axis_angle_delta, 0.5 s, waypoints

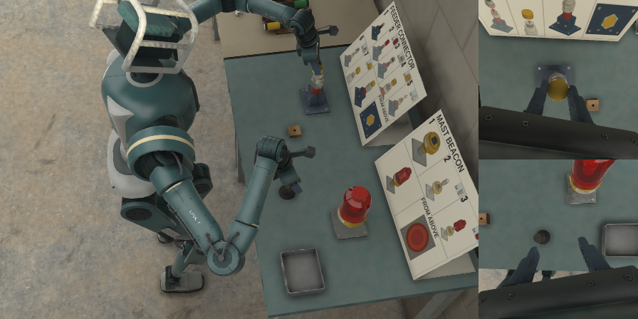R 409 -256 206, 35 7 -94, 22 -98 1, 67. L 579 179 180, 33 -8 -94, -24 -97 0, 33. Base. Camera 156 -1032 1564, 7 54 -84, 99 -13 -1

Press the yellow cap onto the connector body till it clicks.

right position: 0.1 0.1 -0.1; rotation: 0.98 0.04 0.19 0.1
left position: 0.6 -0.1 -1.0; rotation: -0.90 -0.42 0.08 0.5; gripper: 2.2
base: 0.0 0.0 0.0
